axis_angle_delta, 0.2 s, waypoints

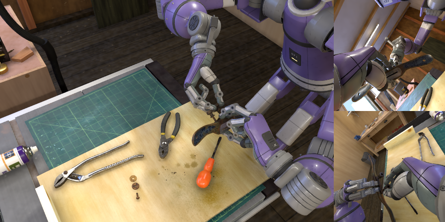R 510 104 1065, -6 93 -37, 95 -7 -31, 7, tips 14 34 124, 24 58 125, 6 55 125, -10 43 55. L 522 164 1052, 26 -84 -49, 25 54 -80, 24, tips 14 -30 123, 23 -66 125, 5 -71 125, -10 -43 55. Camera 892 459 1618, -37 -55 -75, -84 55 1

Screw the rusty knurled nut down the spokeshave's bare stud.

right position: 0.0 0.0 0.0; rotation: 0.58 -0.80 0.15 0.3; gripper: 0.8; thumb: 0.0 -0.1 0.0; index: 0.0 0.1 0.0; middle: -0.1 0.1 0.0; ring: 0.0 0.0 0.0
left position: 0.0 0.0 0.0; gripper: 0.9; thumb: 0.2 -2.3 -0.9; index: -0.1 0.7 -0.2; middle: 0.1 1.7 -0.7; ring: 0.0 0.1 0.1
